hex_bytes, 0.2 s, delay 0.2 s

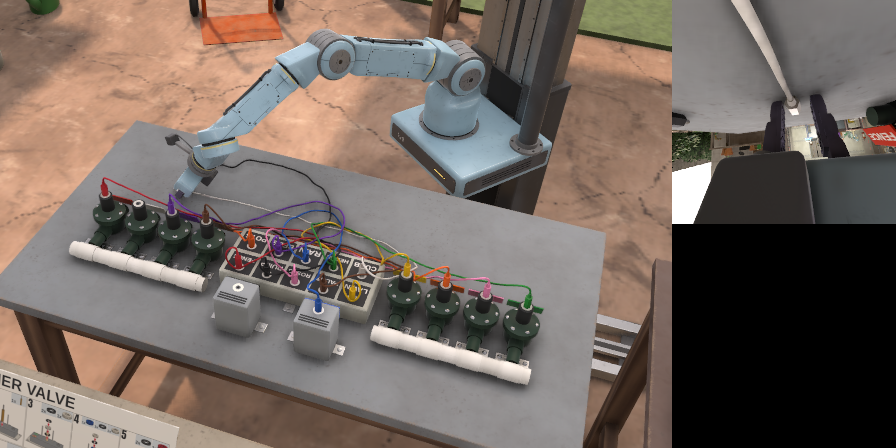R -324 1253 1421, -49 86 17, -32 0 -95, 27. Base. Camera 1268, 2 69 72, 100 -3 0

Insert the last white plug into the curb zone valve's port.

80080180080C8007F7C52800800800
